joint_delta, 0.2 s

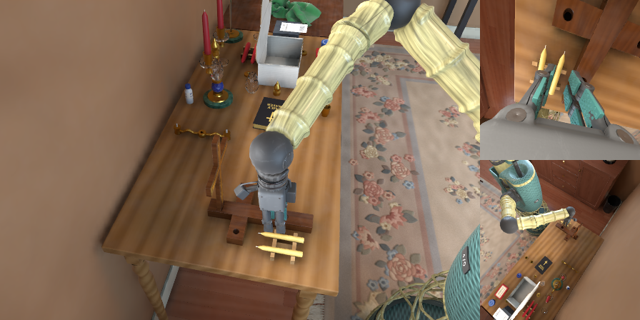R joints 124 22 63 107 123 73 63, 631 43 82, -10 -1 -99, 15 -99 0, 28. Torso joints 421. Camera 540 538 818, 24 -65 -73, -94 -34 -1

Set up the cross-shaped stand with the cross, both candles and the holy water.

R479489505468545540475500
